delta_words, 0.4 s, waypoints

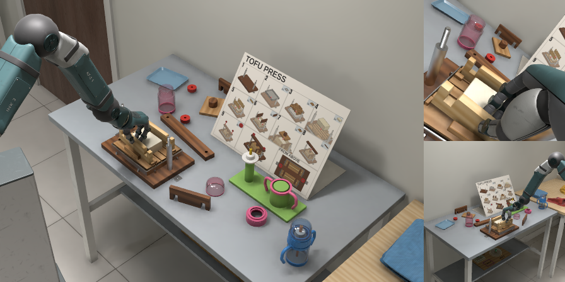R -227 1234 1467, -9 99 11, 73 -1 68, 7, tips 16 37 125, 22 58 125, 4 58 126. Base. Camera 2137, 1 65 76, 100 -1 0

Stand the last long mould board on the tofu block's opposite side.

R down 4 tipaway 0 close 7t501516494i499490496m500494497 B500500500
